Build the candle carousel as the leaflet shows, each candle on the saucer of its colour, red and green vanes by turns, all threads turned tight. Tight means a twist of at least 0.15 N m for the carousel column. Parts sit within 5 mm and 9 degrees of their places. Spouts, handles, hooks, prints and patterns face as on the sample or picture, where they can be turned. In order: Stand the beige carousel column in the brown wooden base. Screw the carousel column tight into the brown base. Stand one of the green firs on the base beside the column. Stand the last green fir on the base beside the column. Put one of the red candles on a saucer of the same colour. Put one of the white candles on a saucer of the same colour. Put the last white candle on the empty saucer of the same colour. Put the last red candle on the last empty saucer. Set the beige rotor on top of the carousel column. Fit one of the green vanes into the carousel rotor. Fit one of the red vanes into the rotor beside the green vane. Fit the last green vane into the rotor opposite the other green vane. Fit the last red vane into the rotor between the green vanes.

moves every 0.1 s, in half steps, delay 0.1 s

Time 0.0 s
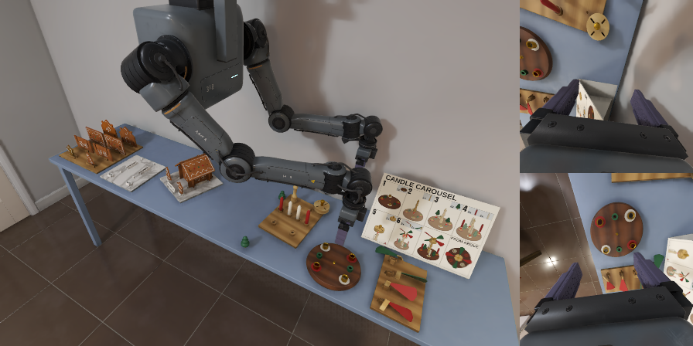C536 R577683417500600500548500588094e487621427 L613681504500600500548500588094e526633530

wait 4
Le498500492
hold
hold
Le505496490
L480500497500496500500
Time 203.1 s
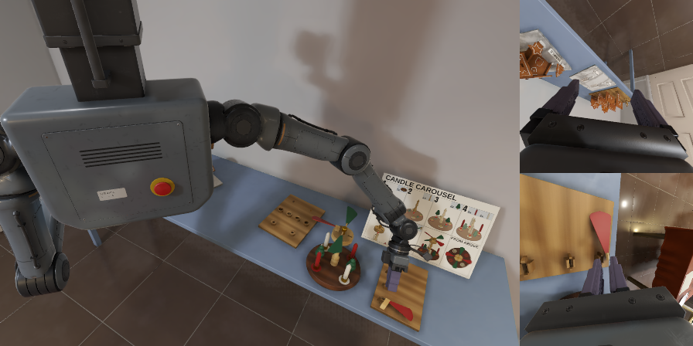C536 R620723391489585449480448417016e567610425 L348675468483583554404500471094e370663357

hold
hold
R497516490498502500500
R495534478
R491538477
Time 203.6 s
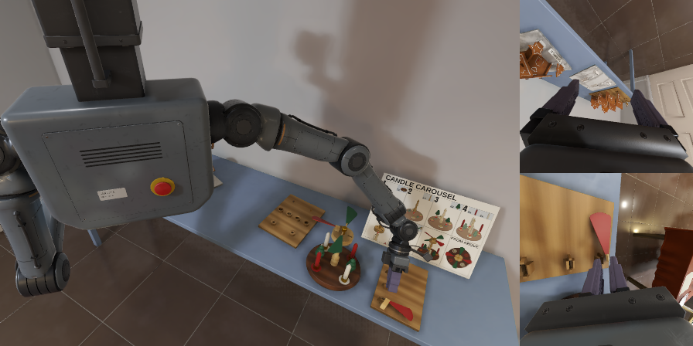C536 R620726389488585448480447418016e565616423 L348675468483583554404500471094e370663357

R495528484500500500484
R500516492
hold
R500502498
hold
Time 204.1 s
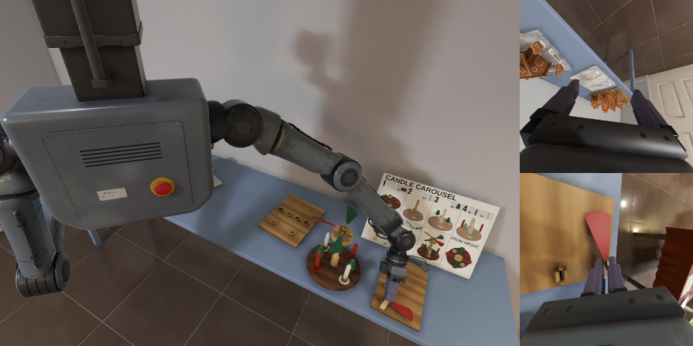C536 R619731386488585448480447418003e562622420 L348675468483583554404500471094e370663357

hold
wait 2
R503474516
R506446532500502498500
R504430542504504494500
R486428543509504490500
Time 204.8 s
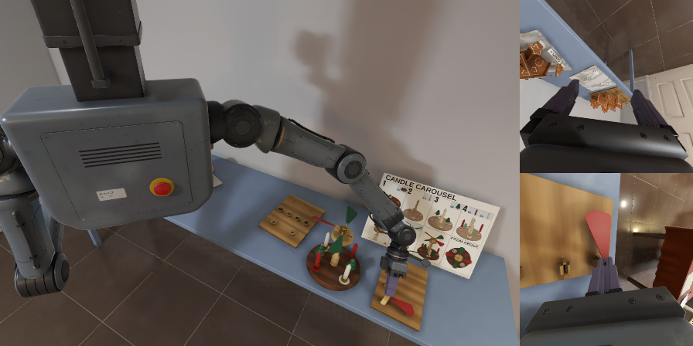C536 R620724390489585449478448418003e568606426 L348675468483583554404500471094e370663357

R467434546515506487500
R455438548519508483500
R447436547519510479500
R441428553524510471500
R435420556526510465500
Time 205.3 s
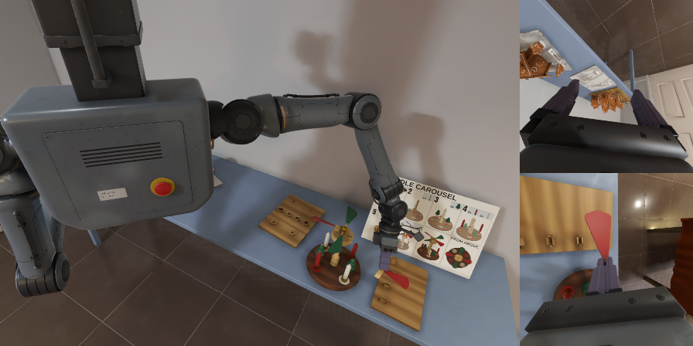C536 R610705403503593463465466413003e568570441 L348675468483583554404500471094e370663357

R431416556526510465500
R431418554522508469500
R435426550516504473500
R441440545511502481500
R456468532507502490500
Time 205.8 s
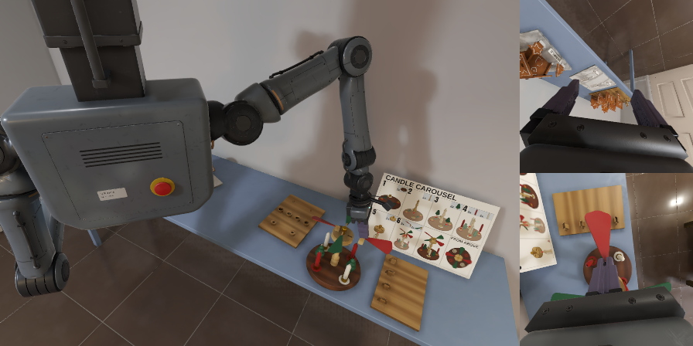C536 R592683419530593482453498412003e555543448 L348675468483583554404500471094e369663357

R475492519502500496500
R490500507
hold
hold
hold
R498504498
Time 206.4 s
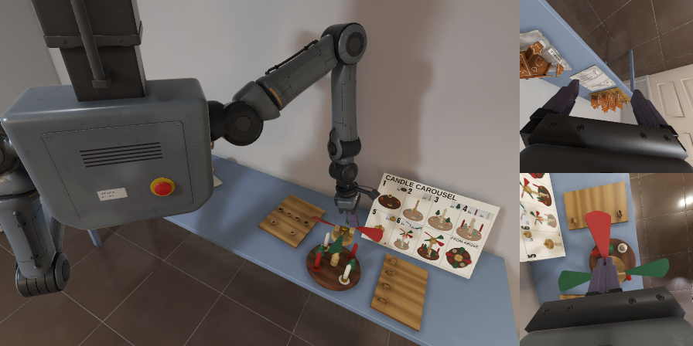C536 R587680423533593483453501412003e554541449 L348675468483583554404500471094e370663357

R498506498500502500500
R500508500
R500510500500502498500
R498510500
R498508498
